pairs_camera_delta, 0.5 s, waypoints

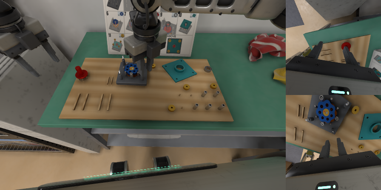R 8 -88 404, 0 55 83, 80 -49 33, 24. L -317 -97 383, 0 56 83, 44 -74 50, 67. Base. Head -6 56. Camera 391, 0 -56 -83

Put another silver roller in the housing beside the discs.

R: position x=+173 y=+106 z=-19 rotation rx=-0.4 ry=+9.4 rz=+14.1 | L: position x=+0 y=+0 z=+0 grip=-1 | base forward=+0 left=+0 turn_left=+0.0
